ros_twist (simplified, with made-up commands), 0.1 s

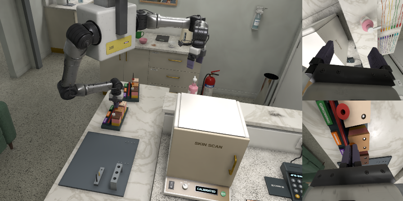R 21 36 126, 0 1 -100, 87 49 0, 5. L 485 209 560, 0 0 -100, 0 100 0, 94. Base. Camera 1034 -961 1134, -48 68 -56, 78 62 7

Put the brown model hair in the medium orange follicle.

right_twist: {linear: {x: 0.001, y: -0.001, z: 0.010}, angular: {x: 0.00, y: 0.00, z: 0.00}}
right_gripper: {position: 0.000}
left_twist: {linear: {x: 0.000, y: 0.000, z: 0.000}, angular: {x: 0.00, y: 0.00, z: 0.00}}
left_gripper: {position: 0.094}
cmd_vel: {linear: {x: 0.000, y: 0.000}, angular: {z: 0.00}}
